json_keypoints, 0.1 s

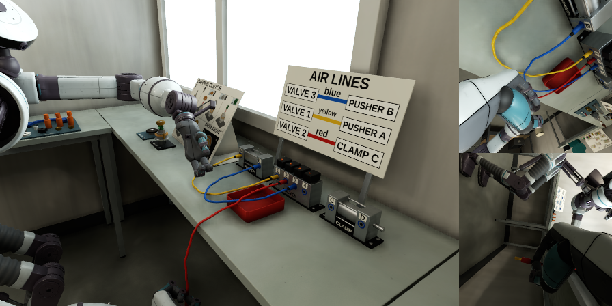R 490 -590 657, 73 56 -39, -54 82 17, 0, tips 24 45 134, 28 65 136, 9 54 93. L 613 -476 990, -19 -98 3, 1 2 100, 25, tips 21 -35 153, 30 -81 155, 6 -81 155. Camera 279 -1184 1320, 47 80 -37, 86 -50 0
{"right": {"points": [402.4, -656.9, 703.5, 495.4, -597.9, 654.8, 484.5, -581.4, 658.2], "thumb": [24.4, 44.8, 133.8], "index": [27.6, 65.5, 135.8], "middle": [8.9, 54.0, 92.8]}, "left": {"points": [635.7, -358.3, 986.5, 613.0, -475.5, 1012.2, 612.6, -476.6, 967.2], "thumb": [21.3, -35.3, 153.1], "index": [29.6, -80.9, 154.5], "middle": [6.1, -80.5, 154.5]}}

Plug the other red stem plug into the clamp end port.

{"right": {"points": [396.2, -661.6, 720.5, 489.3, -602.6, 671.8, 478.3, -585.9, 675.2], "thumb": [24.4, 48.9, 133.6], "index": [28.8, 61.6, 134.5], "middle": [8.9, 54.1, 93.0]}, "left": {"points": [635.4, -358.4, 986.7, 612.8, -475.6, 1012.4, 612.3, -476.7, 967.4], "index": [29.6, -81.1, 154.6]}}
